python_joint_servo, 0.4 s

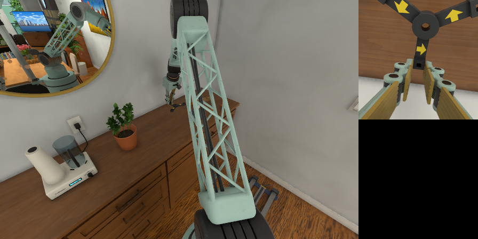R joints 35 50 81 12 31 -41, 876 -558 143, 31 -9 -95, 7 100 -7, 21. Torso joints 250. Camera 41 149 778, 56 -56 -61, -70 -71 0
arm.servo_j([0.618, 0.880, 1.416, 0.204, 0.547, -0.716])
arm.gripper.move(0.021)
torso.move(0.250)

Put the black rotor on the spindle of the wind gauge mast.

arm.servo_j([0.747, 0.860, 1.363, 0.365, 0.752, -1.215])
arm.gripper.move(0.000)
